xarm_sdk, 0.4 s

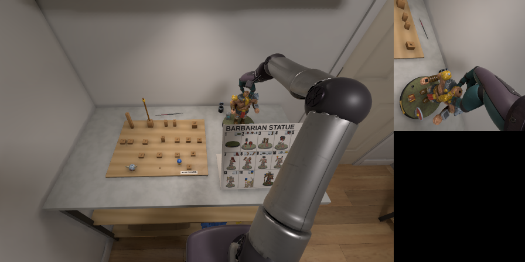R 721 -113 243, 14 -20 -97, 82 57 0, 15, tips 16 26 124, 15 67 125, 7 45 63, -10 43 56, -22 42 51. Base. Camera 21 150 760, 66 -2 -75, -3 -100 0
arm.set_servo_cartesian([720.9, -113.3, 242.7, 179.9, 14.1, 125.0])
arm.set_gripper_position(131)
arm.move_thumb(15.7, 26.0, 123.9)
arm.move_index(15.4, 67.0, 125.0)
arm.move_middle(6.6, 44.7, 62.7)
arm.move_ring(-10.1, 43.1, 55.7)
arm.move_little(-22.1, 42.4, 50.8)
base.move(0.0, 0.0, 0.0)

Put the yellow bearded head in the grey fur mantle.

arm.set_servo_cartesian([720.9, -113.2, 242.5, 179.9, 14.1, 125.0])
arm.set_gripper_position(157)
arm.move_thumb(15.7, 22.8, 123.9)
arm.move_index(15.4, 70.0, 125.1)
arm.move_middle(6.6, 44.2, 63.3)
arm.move_ring(-10.4, 42.5, 56.0)
arm.move_little(-21.6, 41.9, 51.1)
